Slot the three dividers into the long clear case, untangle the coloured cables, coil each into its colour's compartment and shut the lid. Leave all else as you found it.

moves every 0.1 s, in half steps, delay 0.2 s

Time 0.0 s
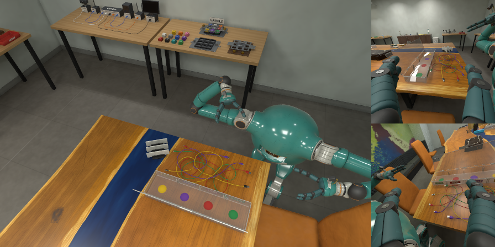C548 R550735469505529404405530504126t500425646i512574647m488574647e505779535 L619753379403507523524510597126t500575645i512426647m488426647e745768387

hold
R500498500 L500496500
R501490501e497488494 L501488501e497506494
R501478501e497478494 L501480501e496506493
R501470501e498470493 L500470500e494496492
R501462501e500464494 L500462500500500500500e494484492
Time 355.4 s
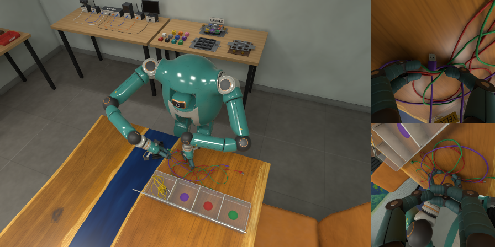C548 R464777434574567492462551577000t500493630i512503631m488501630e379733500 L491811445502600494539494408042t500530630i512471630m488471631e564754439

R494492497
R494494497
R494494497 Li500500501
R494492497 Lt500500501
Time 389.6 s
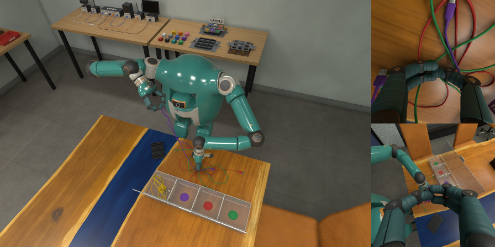C548 R460697451556567450433500425000t500492630i512501630m488502631e368683517 L506813442500600500488500401000t500505627i512500628m488500629e581747441

hold
hold
hold
hold
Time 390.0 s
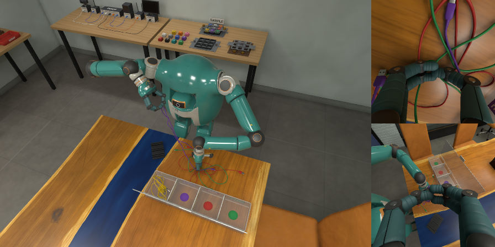C548 R460697451556567450433500425000t500492630i512501630m488502631e368683517 L506813442500600500488500401000t500505627i512500628m488500629e581747441

hold
hold
hold
hold
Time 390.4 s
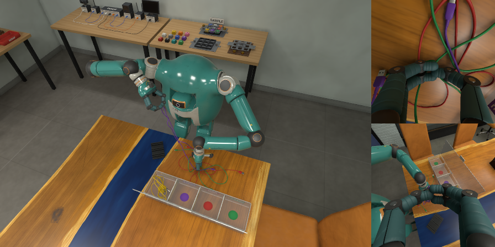C548 R460697451556567450433500425000t500492630i512501630m488502631e368683517 L506813442500600500488500401000t500505627i512500628m488500629e581747441

hold
R498478493494504494500
R497452489489508489500
R496434487484510485500
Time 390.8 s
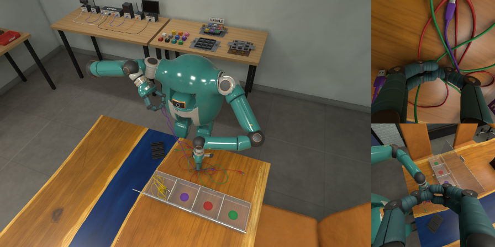C548 R460696451556566450433500426000t500492630i512501630m488502631e368682517 L506813442500600500488500401000t500505627i512500628m488500629e581747441

R494424486481510482500
R493420485478512479500
R493422482478512479500e497486520
R494424480480512480500
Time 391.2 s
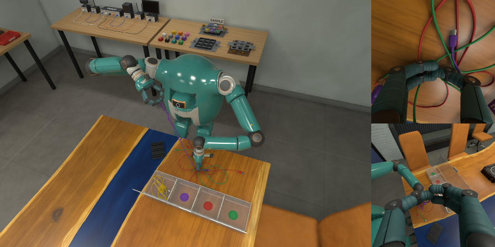C548 R459681448559552438428499431000t500492630i512501630m488502631e367680521 L506813442500600500488499401000t500505627i512500628m488500629e581747441

R494424480480512480500
R494424477481512482500
R491424475481510485500
R493424473480510486500
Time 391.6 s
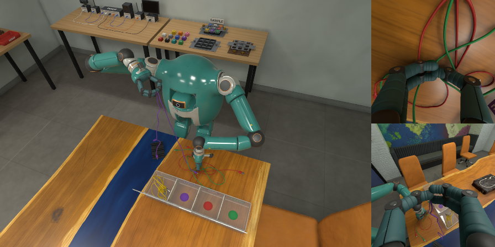C548 R458663444559532426421500438000t500492630i512501630m488502631e368677522 L506813442500600500488500401000t500505627i512500628m488500629e581747441

R493426473481510488500
R491424472481512488500e514480488
R491424469481512488500e517478486
R491426469481510488500
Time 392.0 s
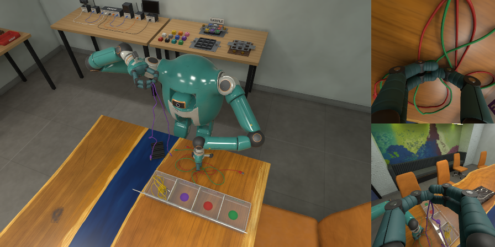C548 R456646438555516418417499444000t500492630i512501630m488502631e370674520 L506813442500600500488500401000t500505627i512500628m488500629e581747441

R491432469483510489500
R493444476486508492500
R496462485490506493500
R497482492
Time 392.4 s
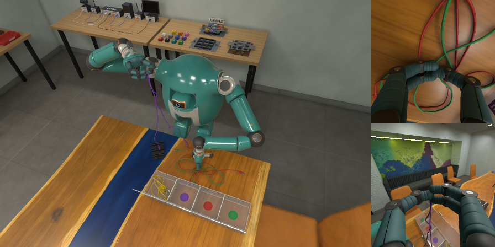C548 R454630431549500413413499451000t500492630i512501630m488502631e373671516 L506813442500600500488500401000t500505627i512500628m488500629e581747441

hold
hold
hold
hold
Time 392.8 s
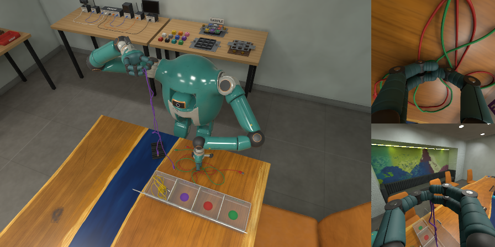C548 R453626430547496412412500453000t500492630i512501630m488502631e374671515 L506813442500600500488500401000t500505627i512500628m488500629e581747441

hold
hold
hold
hold
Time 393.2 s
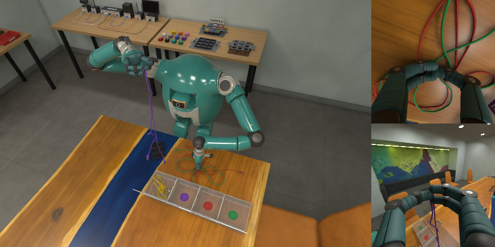C548 R453626430547496412412500453000t500492630i512501630m488502631e374671515 L506813442500600500488500401000t500505627i512500628m488500629e581747441

hold
hold
hold
hold
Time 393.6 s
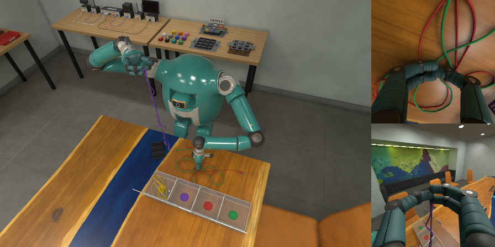C548 R453626430547496412412500453000t500492630i512501630m488502631e374671515 L506813442500600500488500401000t500505627i512500628m488500629e581747441

hold
hold
hold
hold
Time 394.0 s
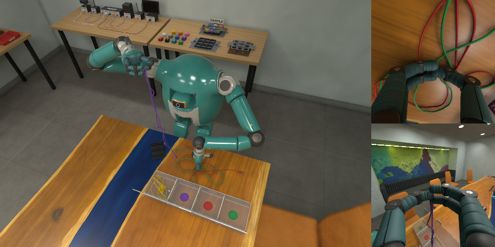C548 R453626430547496412412500453000t500492630i512501630m488502631e374671515 L506813442500600500488500401000t500505627i512500628m488500629e581747441

hold
hold
hold
hold
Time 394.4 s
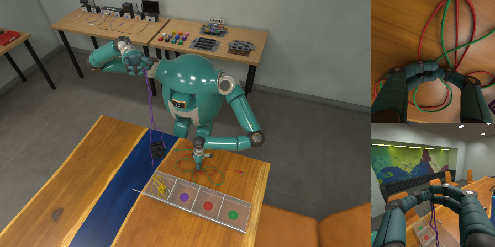C548 R453626430547496412412500453000t500492630i512501630m488502631e374671515 L506813442500600500488500401000t500505627i512500628m488500629e581747441

hold
hold
hold
R494486486499502499500 L500482500
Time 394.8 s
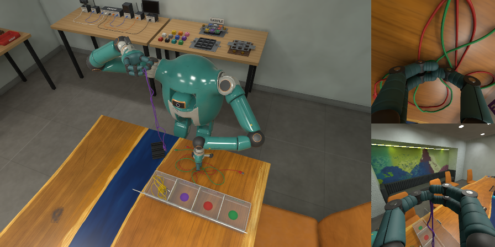C548 R453626430547496412412500453000t500492630i512501630m488502631e374671515 L506813442500600500488500401000t500505627i512500628m488500629e581747441

R488472472496504499500 L501460499
R485466466494504497500 L506446494500502503500m500502499
R484466465494504497500 L511440491499504507500t500497499
R482466463494504497500 L522432483496506516500
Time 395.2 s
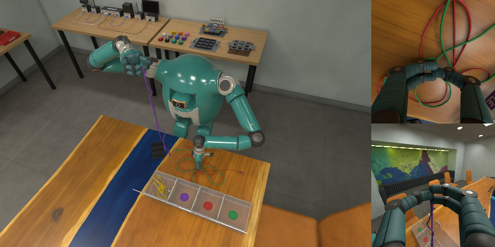C548 R451622426546494411411500454000t500492630i512501630m488502631e376670512 L506807441499600500488500401000t500505628i512500629m488500629e582744440

R482464463493504496500 L535430473493510527500t500499500i500498501m500499500
R484464465493504496500 L543430467493514533500m500498500
R484464465494504497500 L545428465493514533500
R484466465494504497500 L542430465495514531500t500501501i500498501
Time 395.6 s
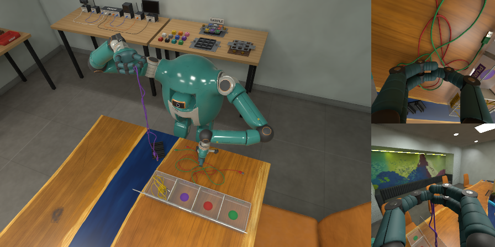C548 R447614418543489410410500457000t500492630i512501630m488502631e380669507 L512792436484599496482494402000t500505628i512499629m488499630e599730444

R481468465494506497500 L539438468495512528500
R484472468494504497500 L528456477495508523500m500499500
R490476476494502497500 L517472486496506513500t500501500i500498500
R493486487 L508488491
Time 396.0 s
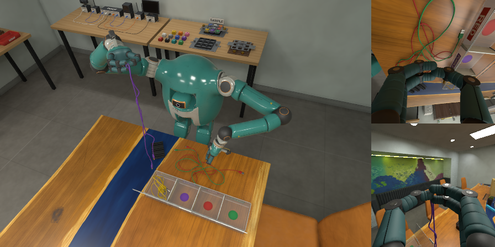C548 R443607411540485410408500460000t500492630i512501630m488502631e384667503 L520778429462592494476484404000t500505629i512498630m488498630e613711456

L501496496500500503500
R500500500500502500500
hold
hold
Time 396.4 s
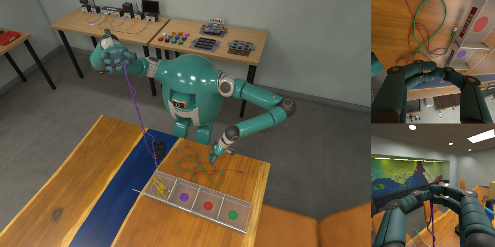C548 R442604408539483410408500460000t500492630i512501630m488502631e385666502 L521775427458590494475482405000t500505628i512498629m488497630e615708458

hold
hold
B500504500
B500510500
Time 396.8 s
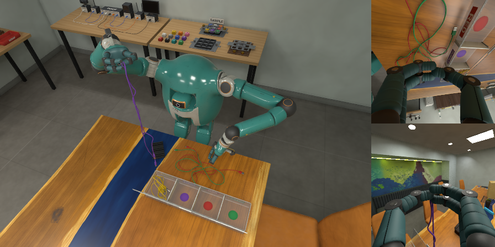C548 R442604408538483409408500461000t500492630i512501630m488502631e385666502 L521775428458590494475482405000t500506628i512497629m488497630e615708458

B499517500
Lm500501500 B499523500
B499528501
B499531501
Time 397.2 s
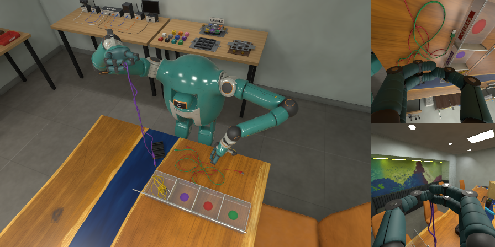C548 R447604407539482409408500461000t500492630i512501630m488502631e392666500 L526775426458591494475482405000t500506628i512497629m488497630e621708455

B499533500
Li500500501 B499533500
B499531501
B499528501
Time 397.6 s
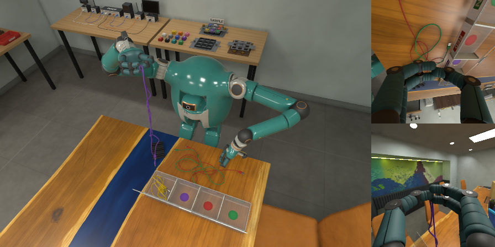C548 R460604402539483409408500461000t500492630i512501630m488502631e405666495 L540775421458590494475482405000t500506628i512497629m488498630e634708451

B499523500
B500517500
B500510500
hold
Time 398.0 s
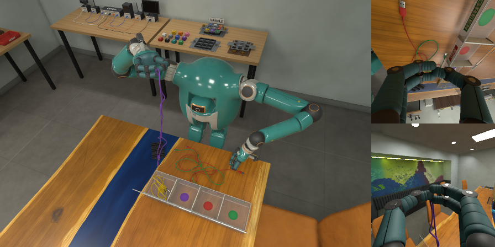C548 R472604397539483409408500461000t500492630i512501630m488502631e415666491 L551775417458590494475482405000t500506628i512497630m488498630e644708447

hold
R494500503
hold
Lt500499500
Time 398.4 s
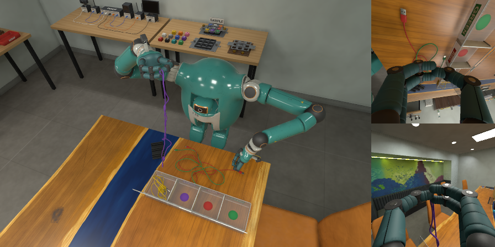C548 R473604397539483409408500461000t500492630i512501630m488502631e416666491 L552775417458590494475482405000t500506628i512497630m488498630e645708447

Lt500499500
Lt500500499
Lt500501500
hold
